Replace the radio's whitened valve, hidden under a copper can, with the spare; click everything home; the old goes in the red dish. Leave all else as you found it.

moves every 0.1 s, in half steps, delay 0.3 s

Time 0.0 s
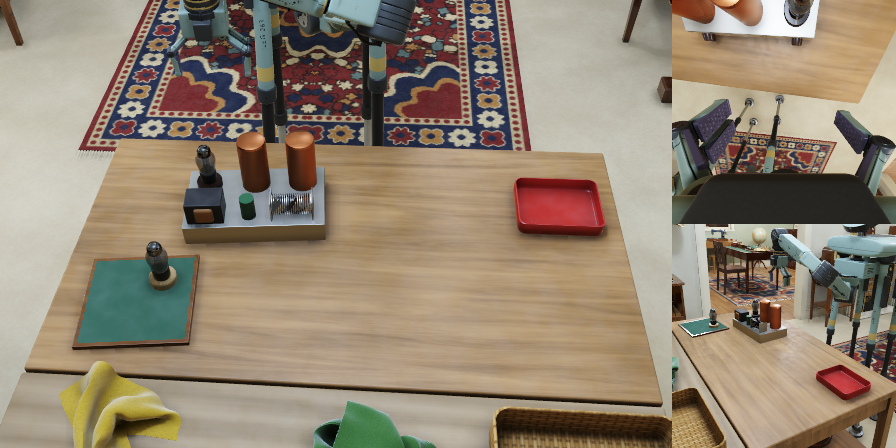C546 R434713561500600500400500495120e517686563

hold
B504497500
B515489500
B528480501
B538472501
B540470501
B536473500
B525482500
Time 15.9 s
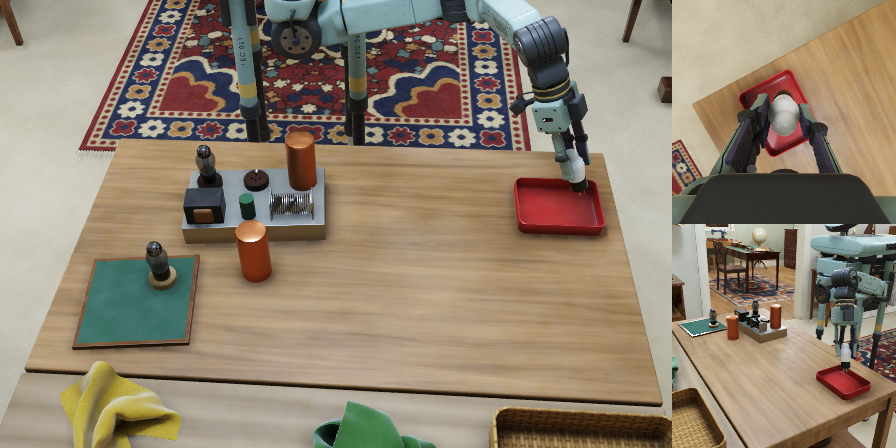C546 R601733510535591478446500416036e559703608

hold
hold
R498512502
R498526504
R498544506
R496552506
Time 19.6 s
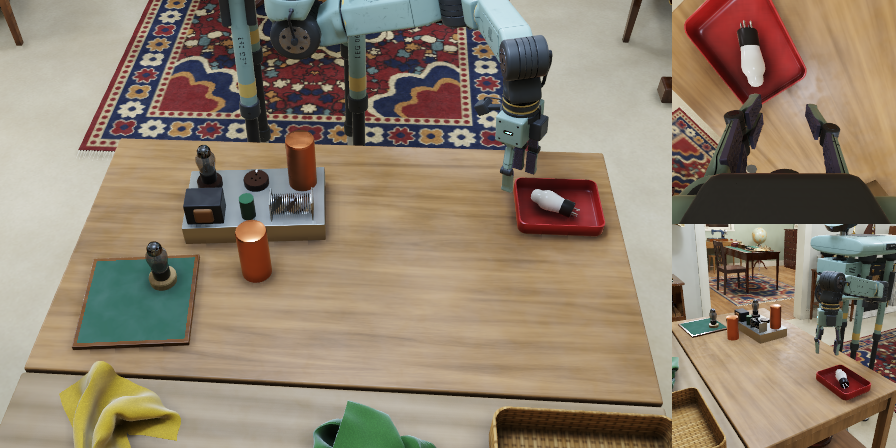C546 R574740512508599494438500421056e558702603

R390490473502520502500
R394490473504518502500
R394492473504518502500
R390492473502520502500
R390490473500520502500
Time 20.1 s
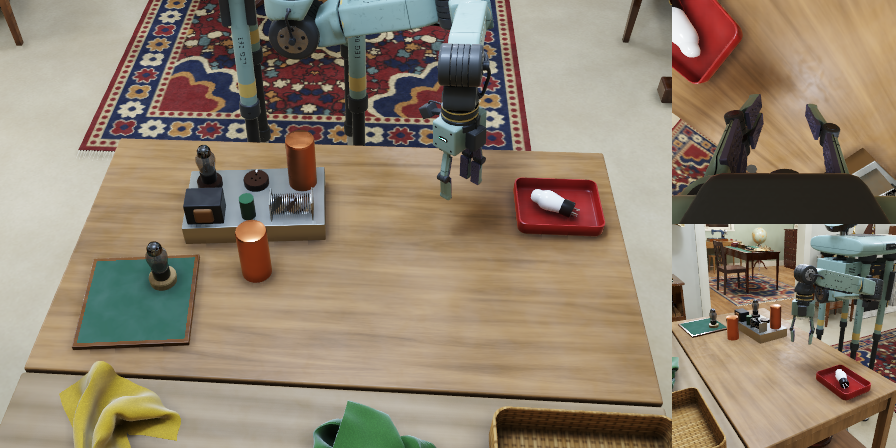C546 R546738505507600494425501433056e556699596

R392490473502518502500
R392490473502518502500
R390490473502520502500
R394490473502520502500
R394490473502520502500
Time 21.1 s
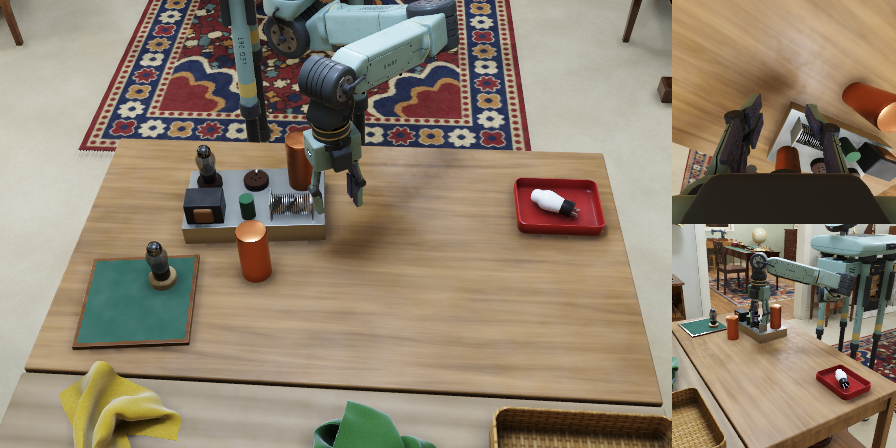C546 R490733491503600497408502462056e539694567

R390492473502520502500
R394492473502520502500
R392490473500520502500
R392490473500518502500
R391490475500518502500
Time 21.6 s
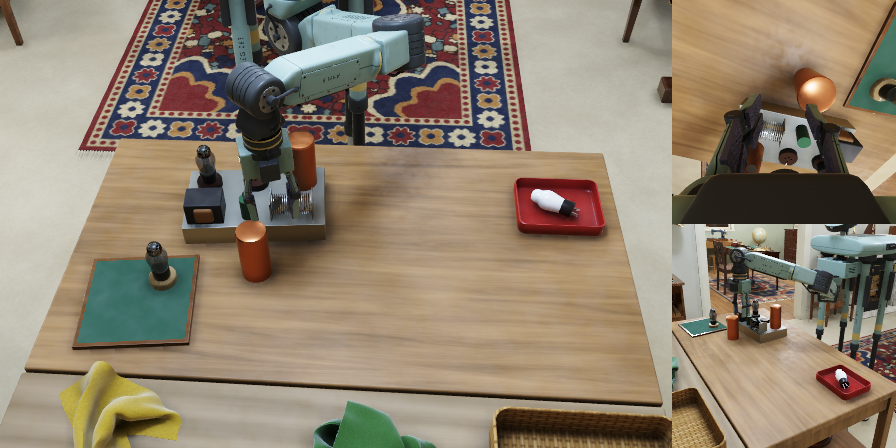C546 R462730484502600498402502478056e522692551

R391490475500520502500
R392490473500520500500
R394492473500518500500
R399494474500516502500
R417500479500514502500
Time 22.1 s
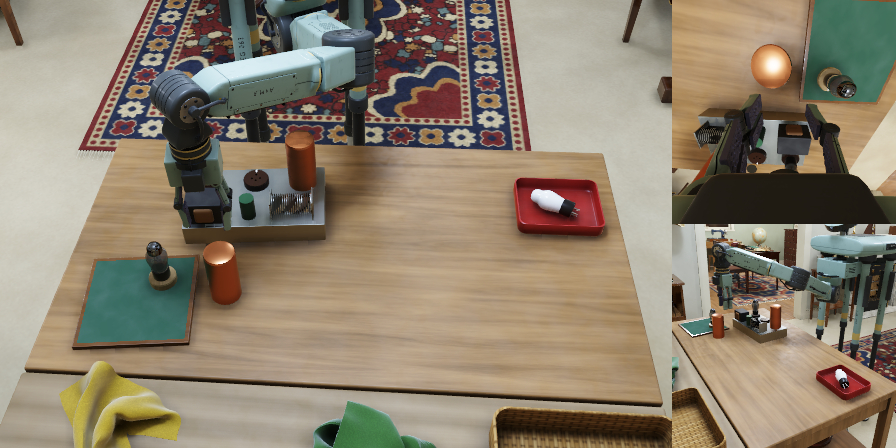C546 R434728477501600500400501496056e499692539

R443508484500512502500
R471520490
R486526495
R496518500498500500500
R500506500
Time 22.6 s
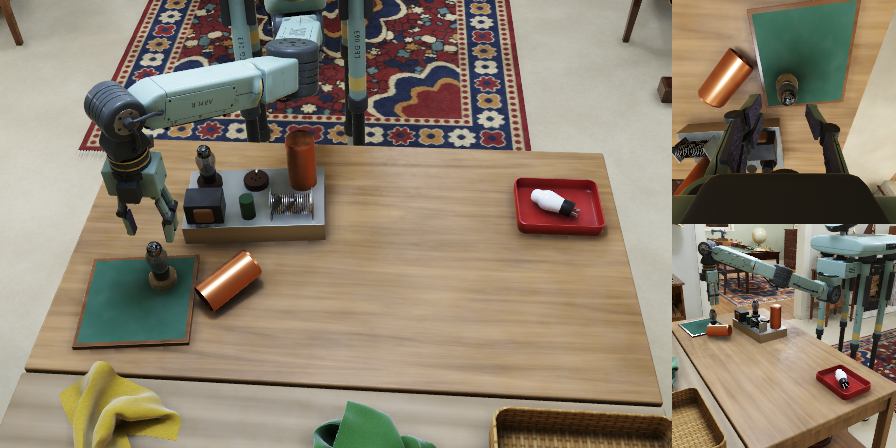C546 R413728472500600501400500509056e474693534

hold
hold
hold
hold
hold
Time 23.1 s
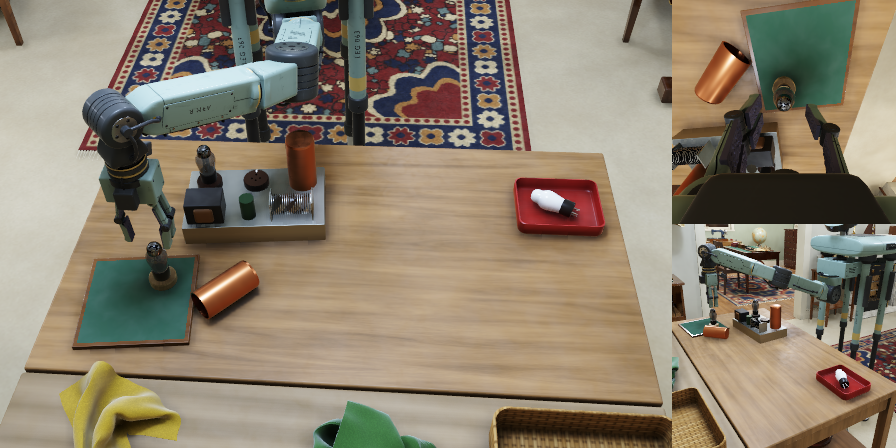C546 R412731472500600500400500509056e474694533

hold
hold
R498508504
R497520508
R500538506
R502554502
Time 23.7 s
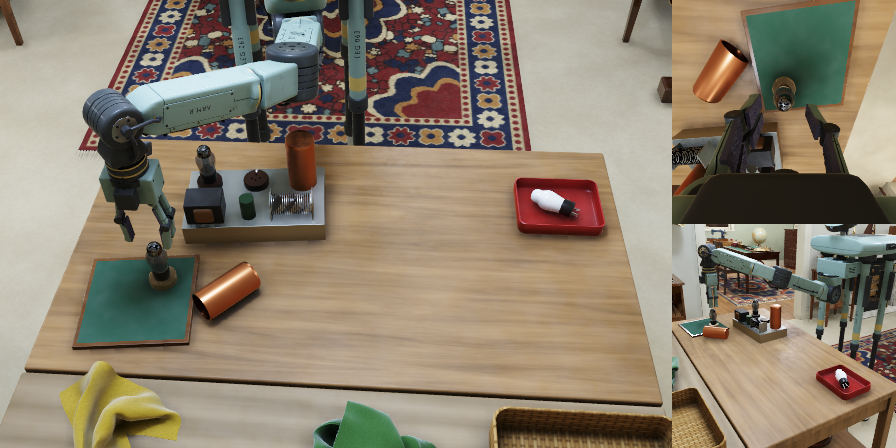C546 R412731472500600500400500509056e474694533

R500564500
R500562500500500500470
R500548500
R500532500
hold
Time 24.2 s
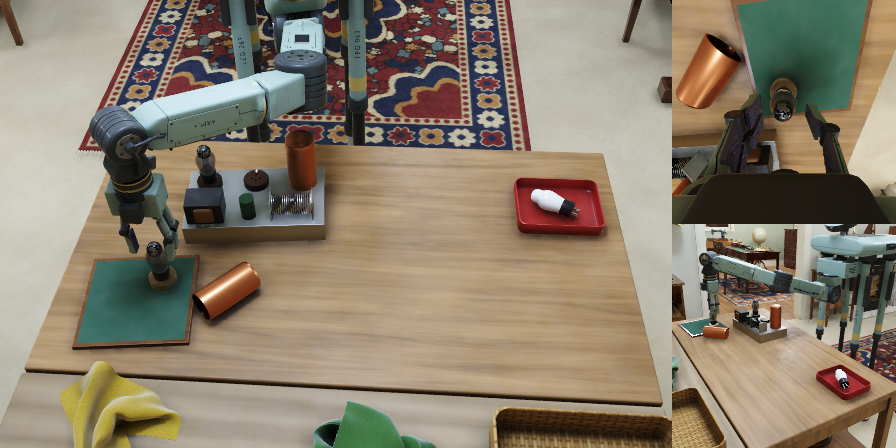C546 R412741473500600500400500509056e478699532

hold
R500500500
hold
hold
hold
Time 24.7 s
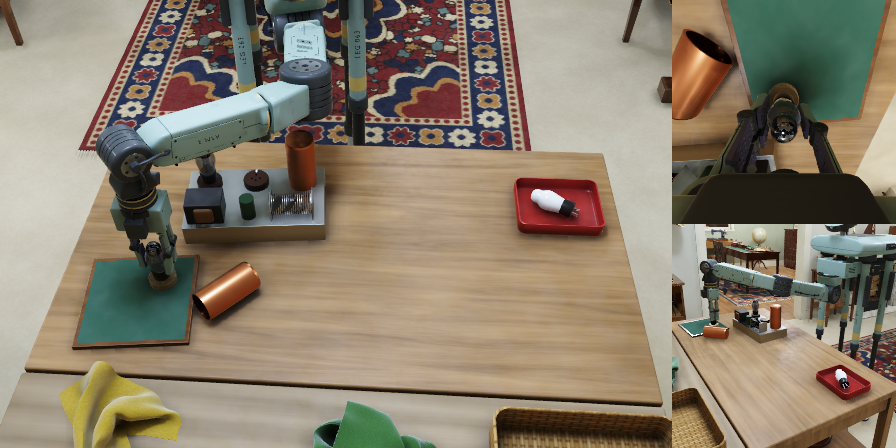C546 R412749473500600500400500509036e480703531

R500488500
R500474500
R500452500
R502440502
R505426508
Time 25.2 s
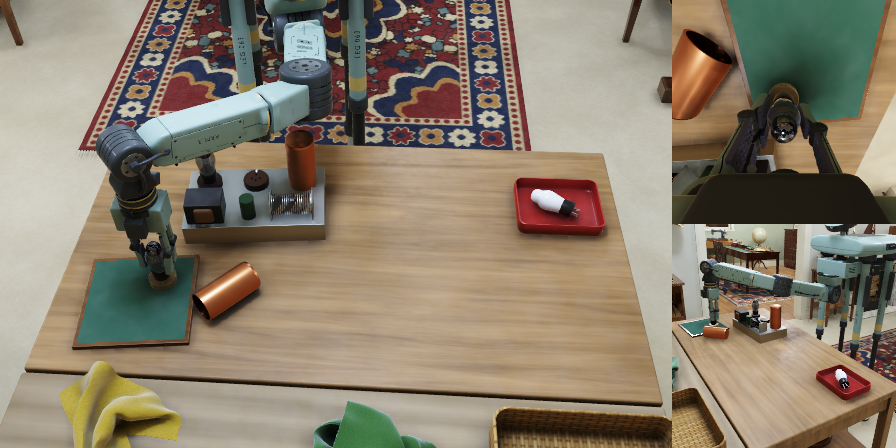C546 R412748473500600500400500509036e480702531

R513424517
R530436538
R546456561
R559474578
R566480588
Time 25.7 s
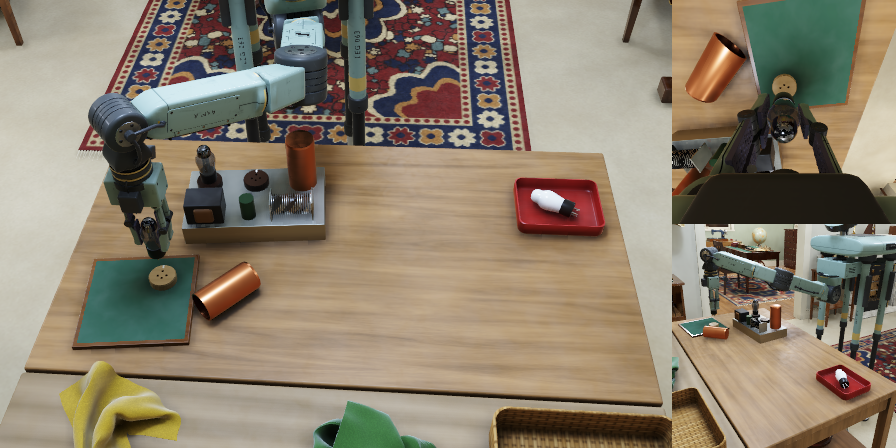C546 R413733475500600500400500509036e478695533

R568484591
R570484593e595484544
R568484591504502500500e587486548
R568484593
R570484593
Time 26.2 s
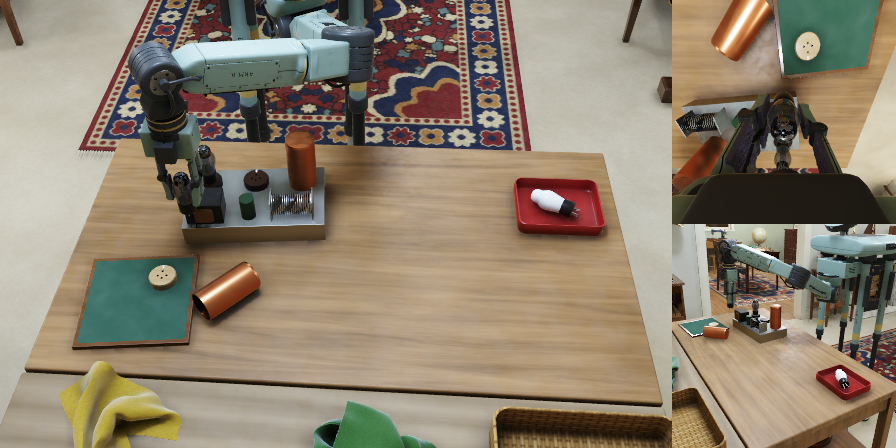C546 R428725494500600498400500509036e501690540

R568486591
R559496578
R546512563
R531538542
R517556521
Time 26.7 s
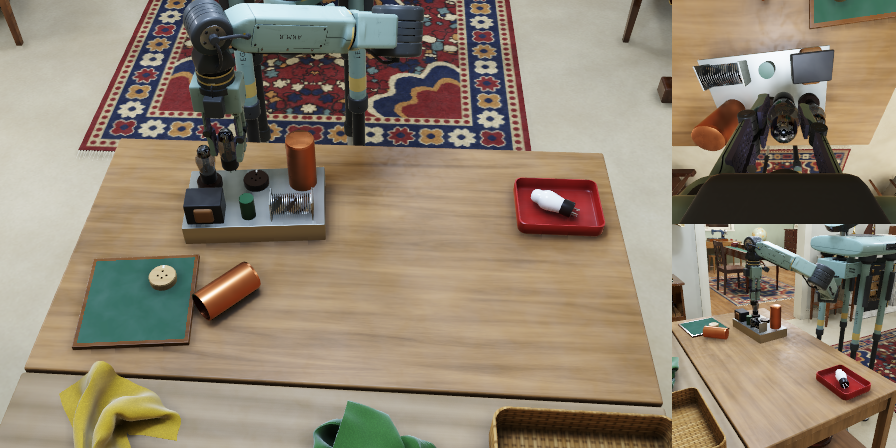C546 R445721517499600499400500509036e523688554

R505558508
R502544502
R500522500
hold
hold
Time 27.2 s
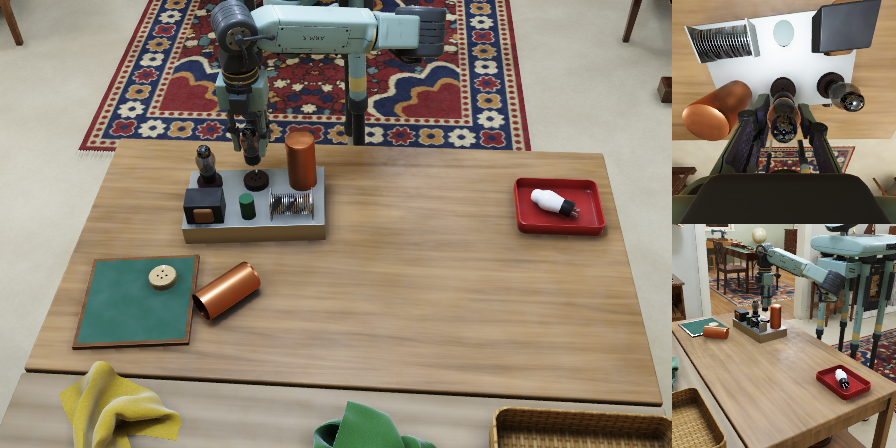C546 R452730527500600500400500510036e533693559

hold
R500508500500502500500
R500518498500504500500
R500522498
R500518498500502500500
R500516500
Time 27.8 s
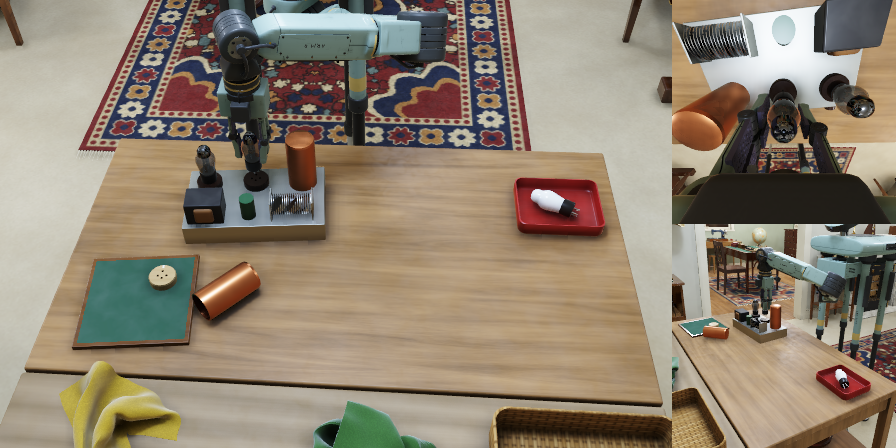C546 R452733527500600500400500510036e533695559

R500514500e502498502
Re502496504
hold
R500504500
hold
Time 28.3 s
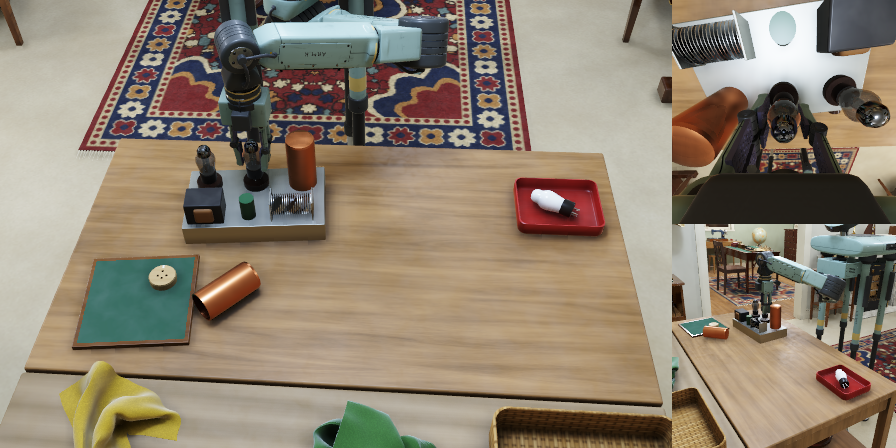C546 R452738526500600500401500512036e534697559

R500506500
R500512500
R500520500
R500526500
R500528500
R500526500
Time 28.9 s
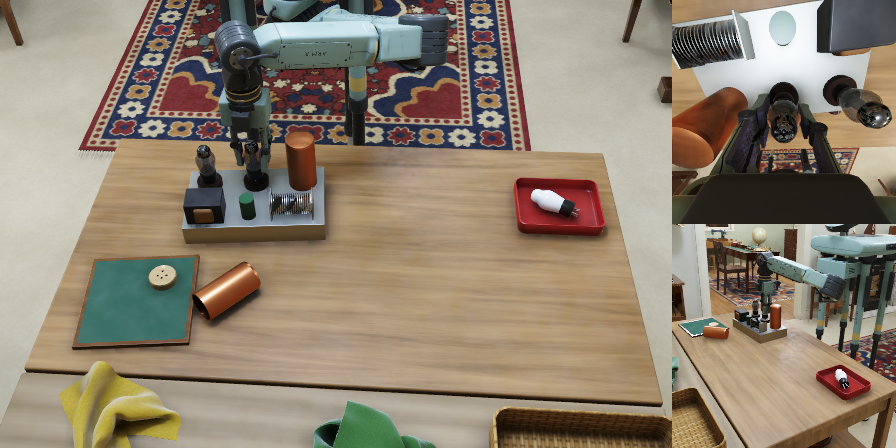C546 R452738526500600500401500512036e534697559

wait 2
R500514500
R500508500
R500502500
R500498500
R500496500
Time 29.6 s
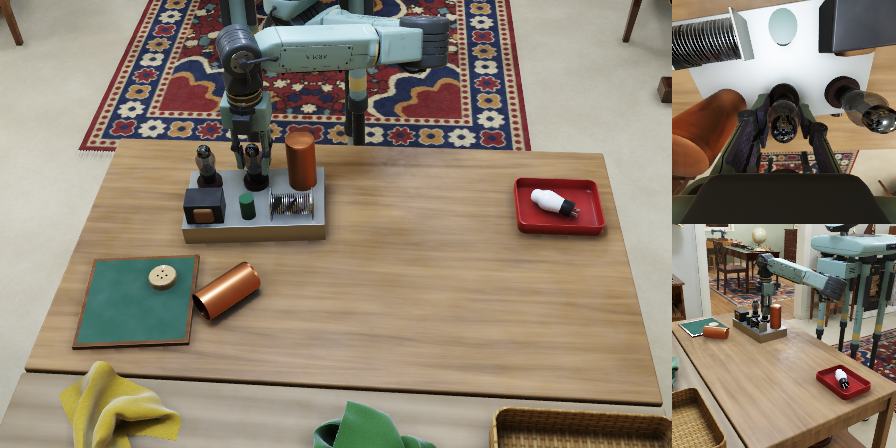C546 R452740526500600500401500512036e535698559

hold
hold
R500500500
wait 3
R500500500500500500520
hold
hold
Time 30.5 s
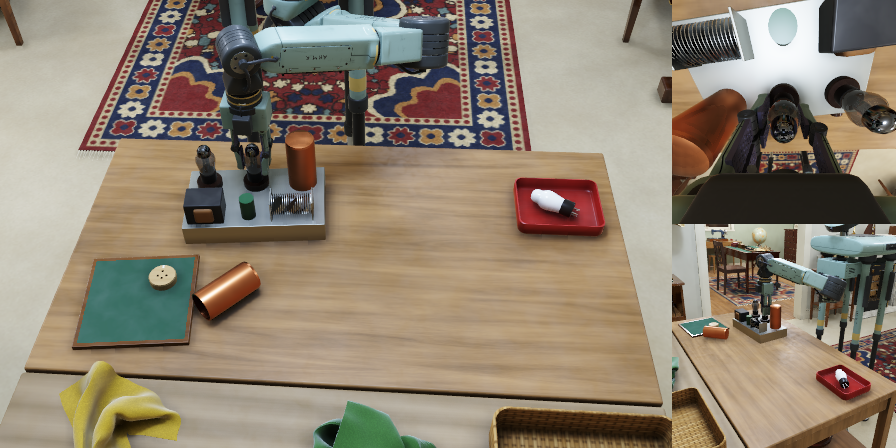C546 R452740526500600500401500512036e535698559

hold
hold
hold
R500494500
R500480502
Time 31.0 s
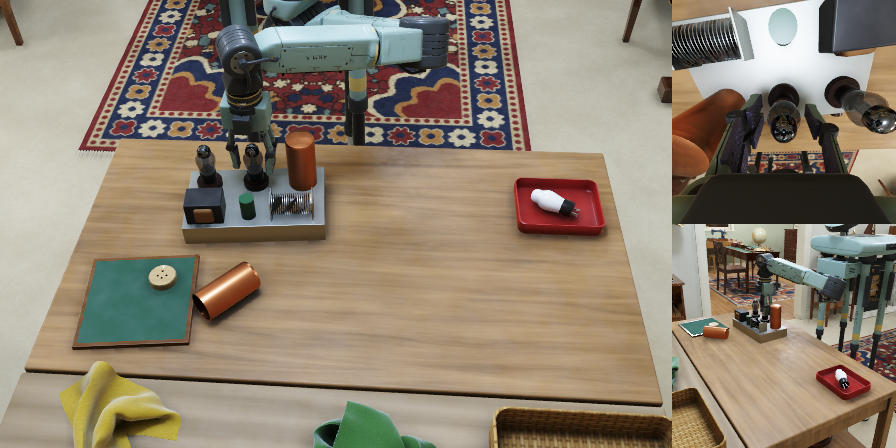C546 R452740526500600500401500512056e535698559

R500460502
R500434500
R500424496
R499436488
R499460482502494500524
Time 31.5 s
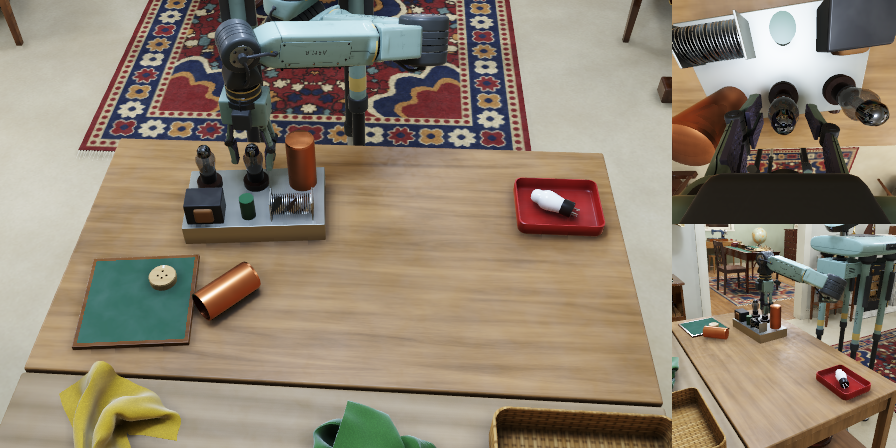C546 R452736526500600500401500512056e534696559

R497480482506484504500
R497494484507474510500
R497502482509466513500
R497504478509464513500
R498506472511464515500
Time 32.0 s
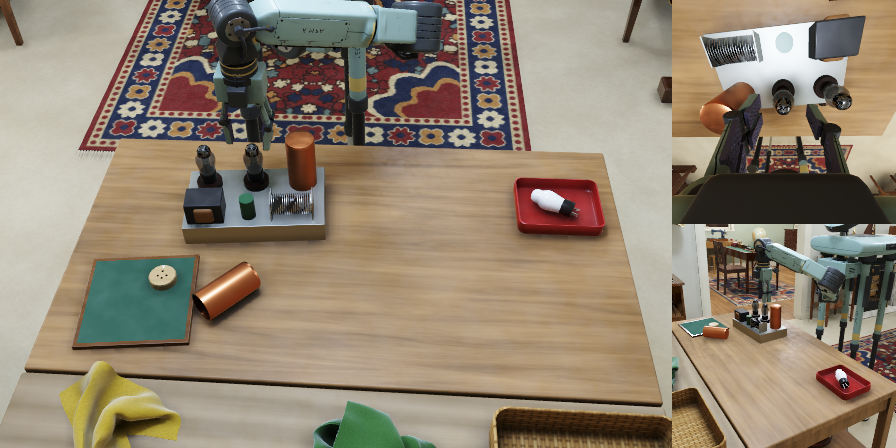C546 R452722524498600502400498507061e530690559

R498508468509464515500
R498508468509464515500e506508502
R496508468509464513500e506506502
R496506468509464515500e506508502
R496508468509464515500
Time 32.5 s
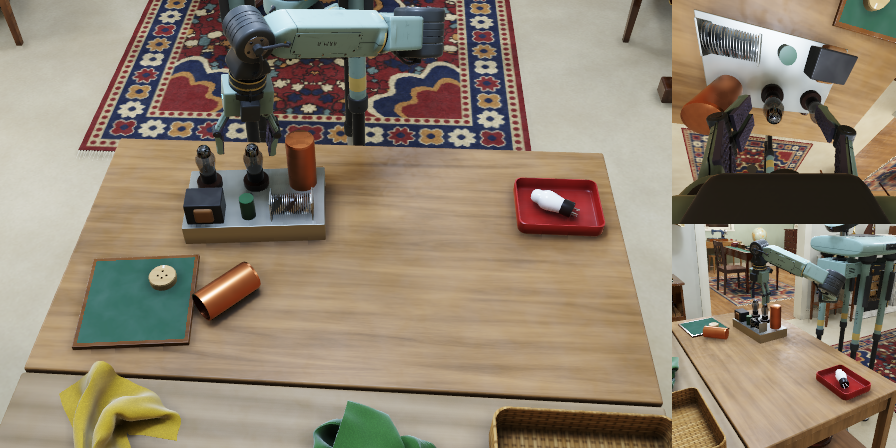C546 R451723517485599508404487476080e532693559

R496508468511464515500
R496508468511466513500
R496508466509464513500
R496506468509464515500
R498506468509464515500
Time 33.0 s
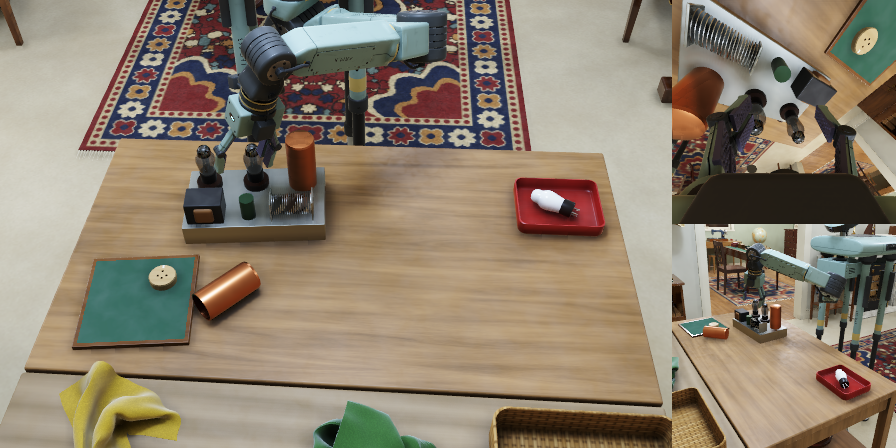C546 R450725509470595509419480446080e534695559

R498508468509464515500
R496508468509464513500
R496506466509464515500
R496506466509464515500
R498508466509464515500
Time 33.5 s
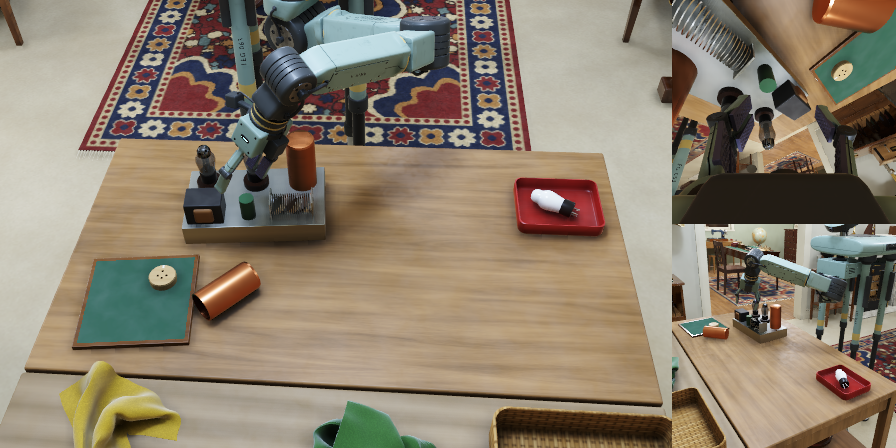C546 R450727501457590506442478421080e535699560

R498508468509466513500
R496508468509464513500
R496508466509464515500e508504507
R496508466509464515500e509500511
R498506466509464515500e507500508
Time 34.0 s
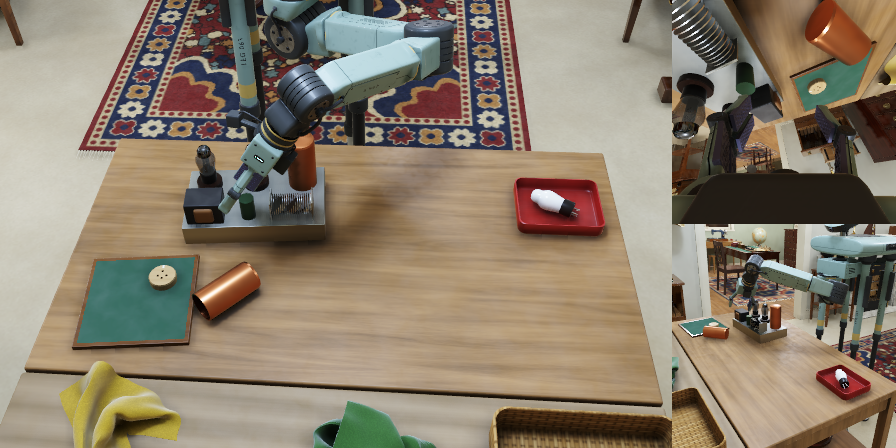C546 R449729492445584498473480406080e537702561

R498506468509464513500e508506507
R498508466511464515500e507502508
R498508466511464515500e506500506
R498506468509464515500e506500506
R498506468509464513500
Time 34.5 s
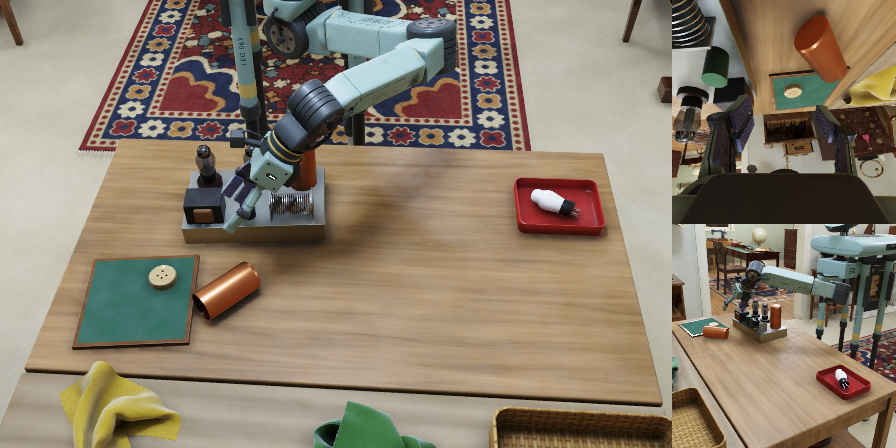C546 R448731484438577487506488401080e539703562

R498508470509464513500
R498508472509464513500
R499506478509464515500
R501506484509464515500
R499504486509464515500
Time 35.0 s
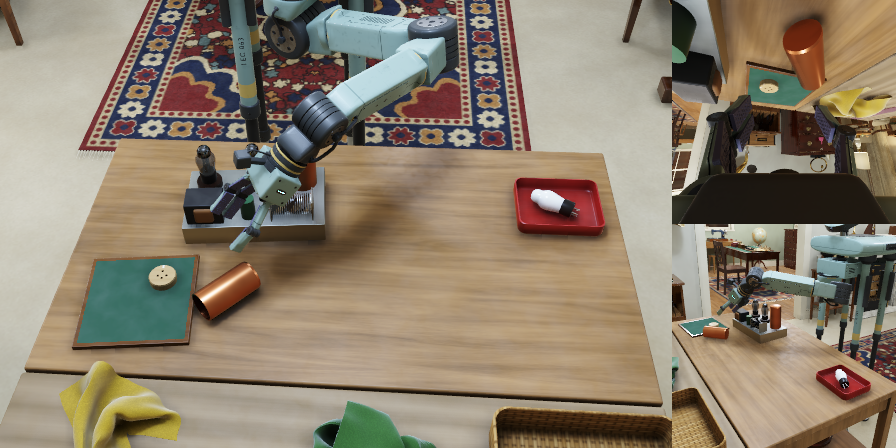C546 R447733475435571473538500407080e540702563

R499514484507470510500
R498536472506482506500
R498552468
R499552478
R501534492
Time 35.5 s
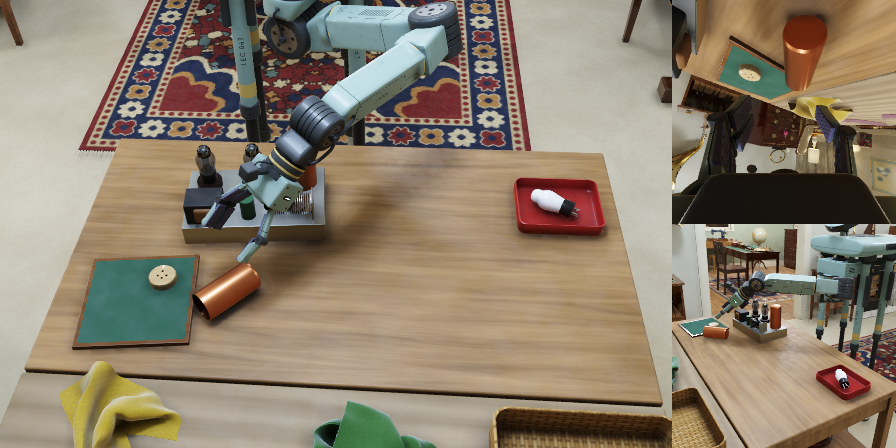C546 R447735470438567459564513424080e541697567

R500516500
hold
hold
hold
R500510500
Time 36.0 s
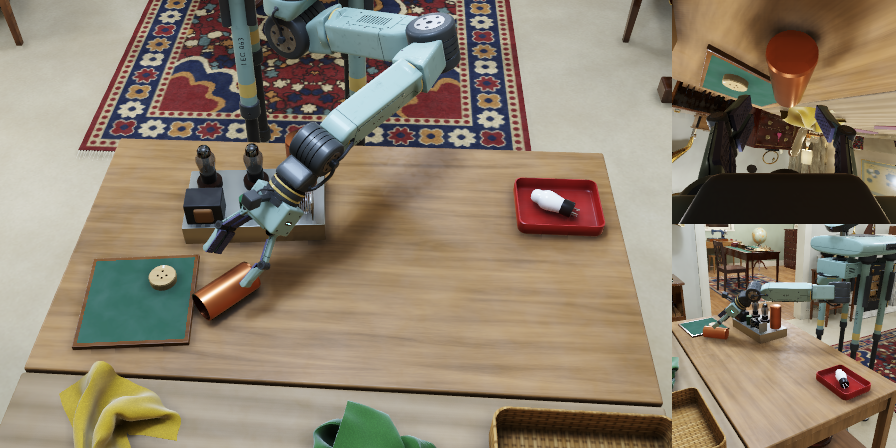C546 R447745466438566458565514426080e540702563

R500520500
R500536500
R500548498
R500552500
R500546500
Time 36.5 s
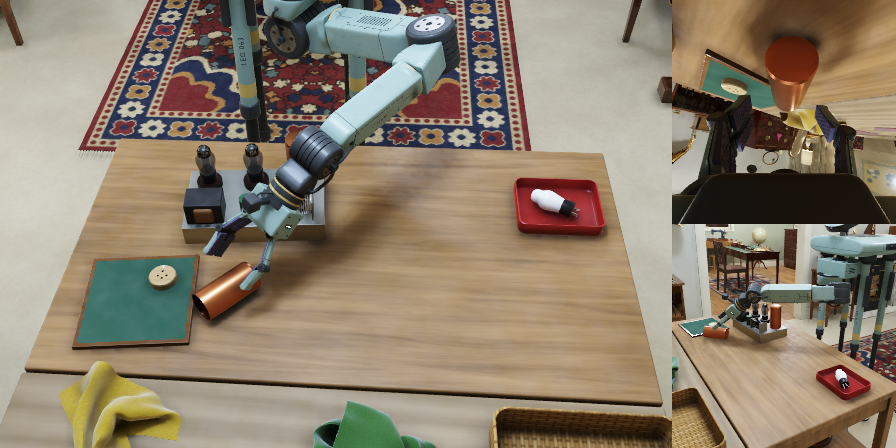C546 R447747466438566458565514426080e540702563

R500536500
R500528500
R500514500
hold
hold
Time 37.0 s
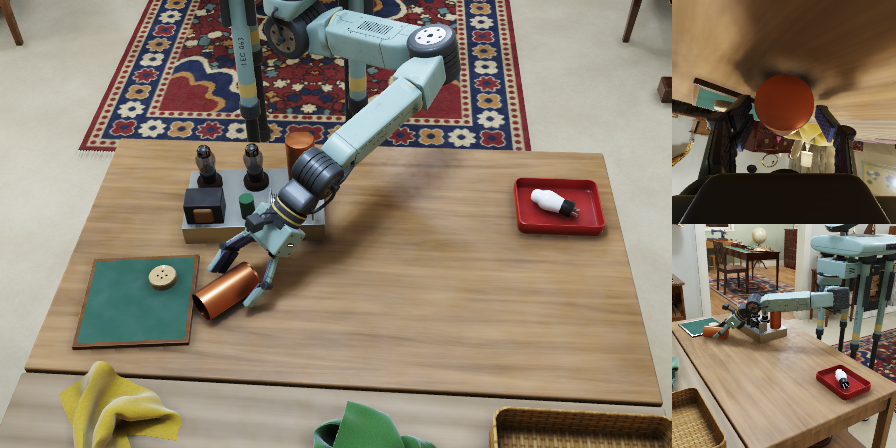C546 R447759466438566458565514426080e540708562

R500500500500500500460
R500500500500500500460
R500500500500500500460
R500500500500500500460
R500500500500500500466
hold
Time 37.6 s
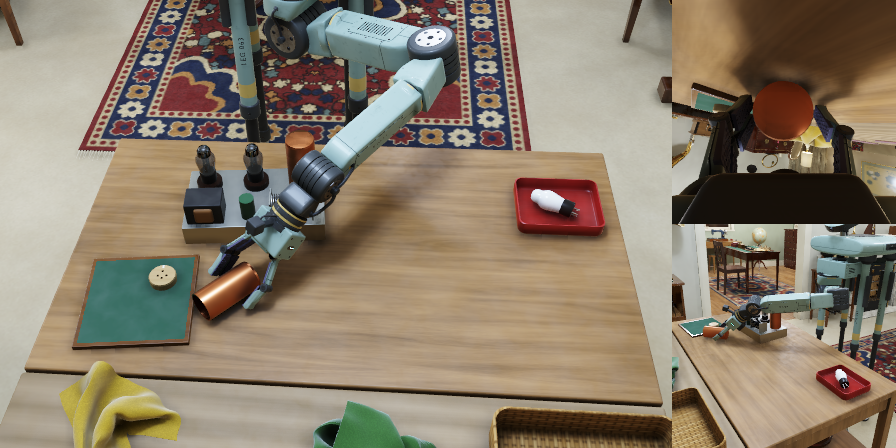C546 R447760466438566458565514426074e540708562

hold
hold
hold
hold
hold
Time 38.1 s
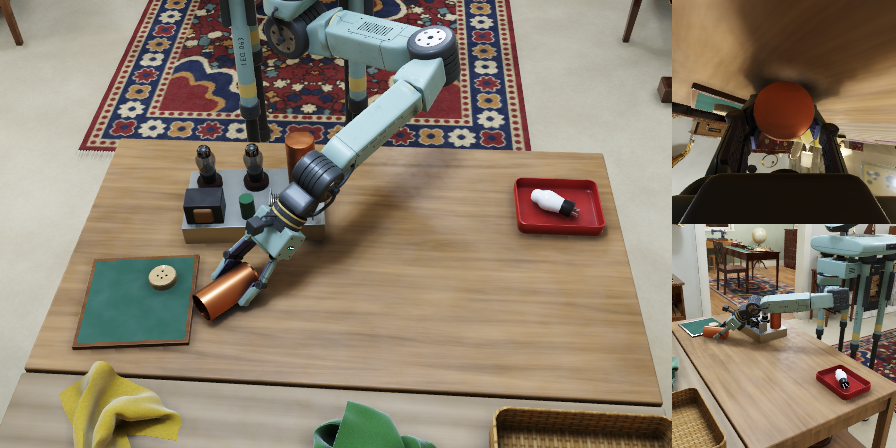C546 R447760466438566458565514426054e540708562

hold
R500486500
R500470500
R500442504
R500422506498502498500
R501426510497510490500
R501444510493518482500
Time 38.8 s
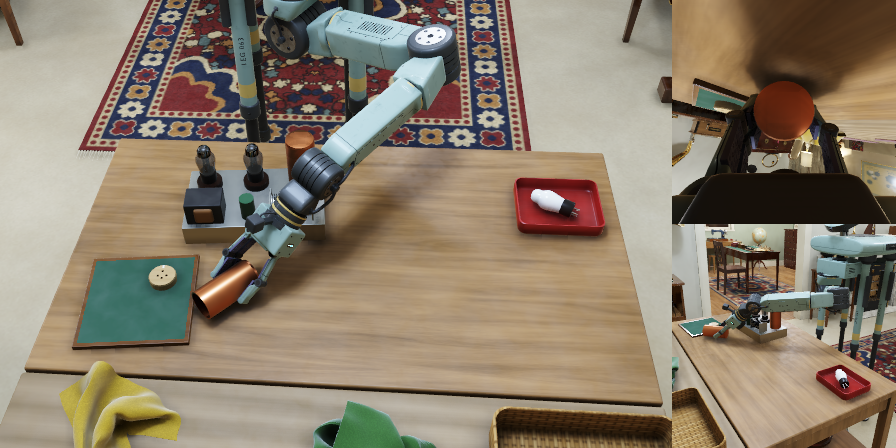C546 R447757466438566458565514426054e540707562

R501458514492522475500
R501454516492524473500
R501452520492524471500
R501454518492526471500e480470495
R501452518492526473500e483484491
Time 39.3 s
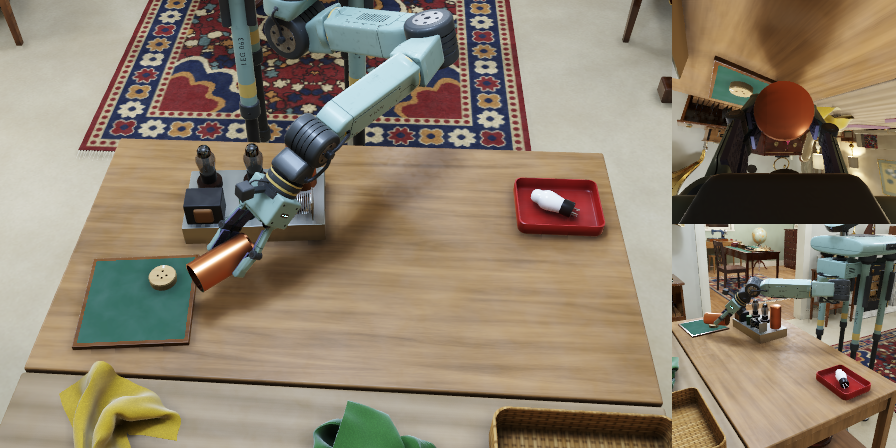C546 R447741468442572462558504419054e538699563

R501452518492524473500e485494487
R501452520492524473500e485496485
R503454522490526471500e483494485
R503458522490524471500e483496485
R502460524492524471500e483496485
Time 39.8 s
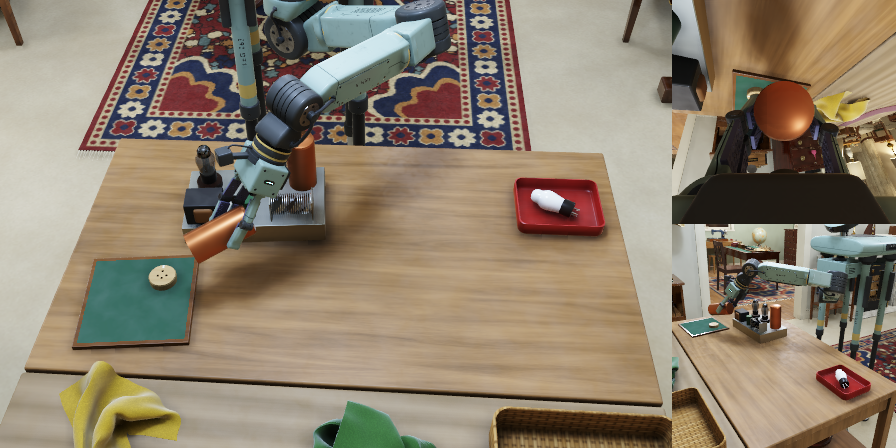C546 R447729473453582467538485408054e534692562

R502462526492524473500e483496485
R502466528492524473500e485496487
R504470532492524471500e485496489
R504472532492526471500e486488495
R502474532492526471500e488490495
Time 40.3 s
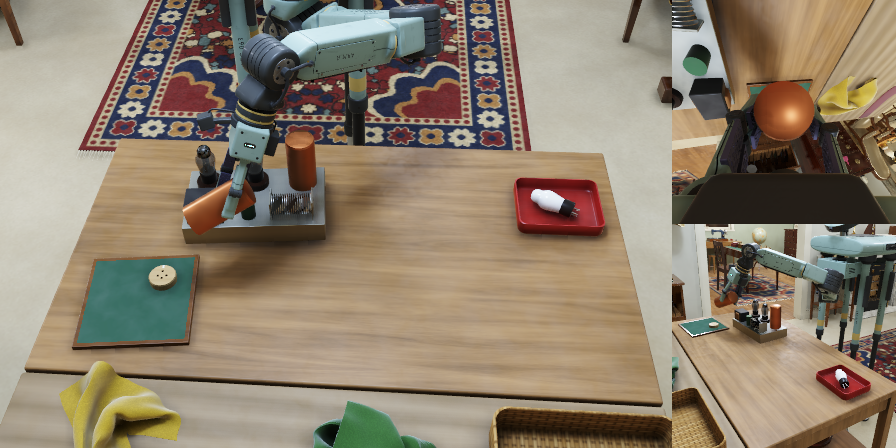C546 R448718479467589469511471405054e530691558

R502478532492524473500e488494493
R502482534490524471500e490490497
R504486534492524471500e493480508
R504486538492526471500
R504488538492526473500
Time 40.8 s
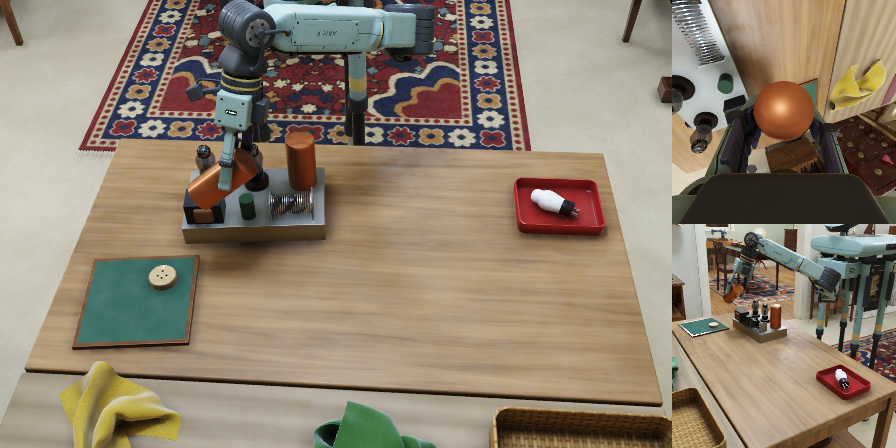C546 R449711487482593468482465408054e527689556

R503490540492524473500
R505492542492524471500
R505494542492524471500
R503496544492526471500
R503496546492526473500
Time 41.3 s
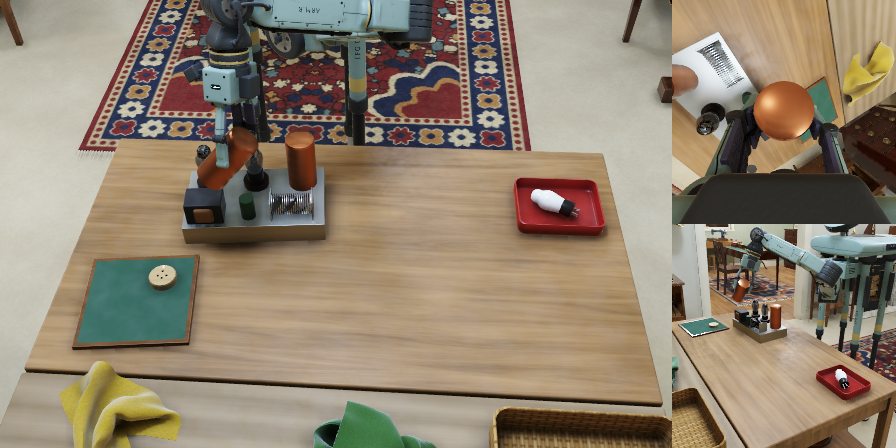C546 R450708497498593462454465418054e526684559

R505498546492524473500
R505498544492524473500
R503498544492524471500
R503496546492524471500
R503496546492524471500
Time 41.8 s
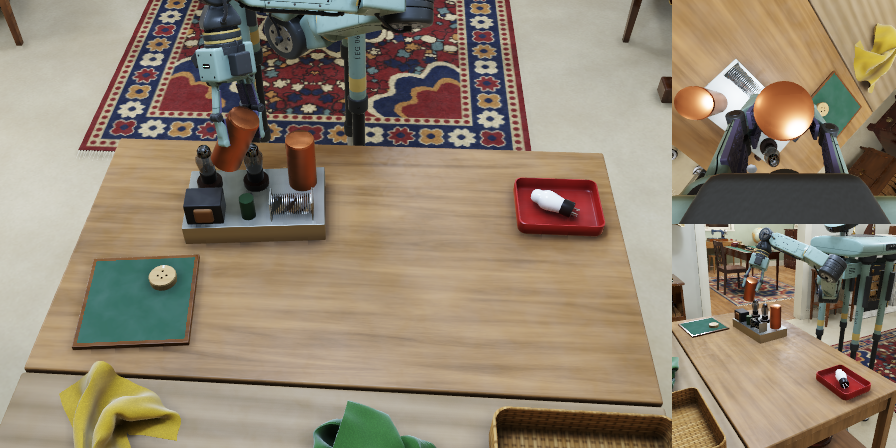C546 R451707509511588454430474434054e527678564

R503496546492526471500
R503498542492524473500
R504498532493520478500
R503500522495516482500
R501506516
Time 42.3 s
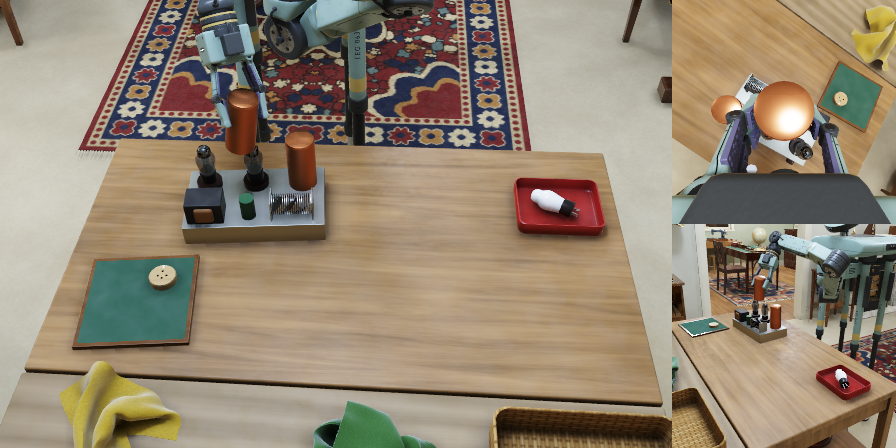C546 R452706520521580443412489454054e527674569

R501514512500502496500
R500512506
R500506502
hold
hold
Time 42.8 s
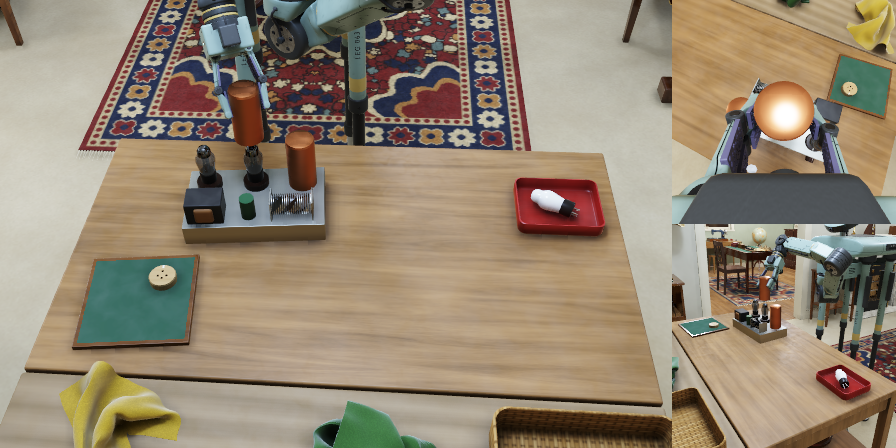C546 R452707526524574437407500464054e527672570

R500512500
R500528500502500500500
R500552500
R500568502
R500580502e503520480
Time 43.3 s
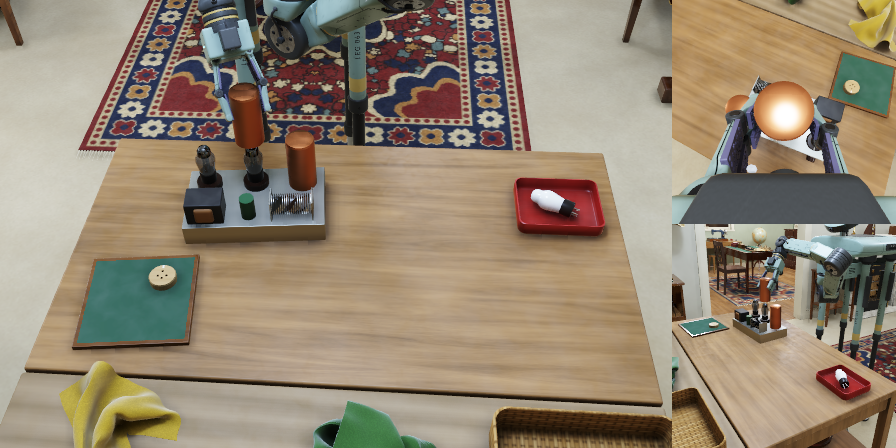C546 R452709527524574438407500464054e527672570

R500578502e500536466
R500564500e501548458
R500550500e500540468
R500536500e497522482
R500528502
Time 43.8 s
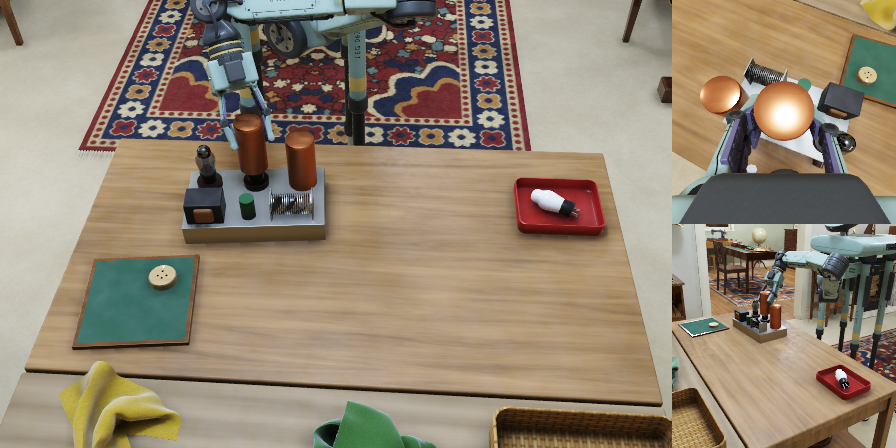C546 R452727527524575438407500464054e528677566

R500524502
R500522500500500500518
R500514500
R498504502502500500500
R500500502
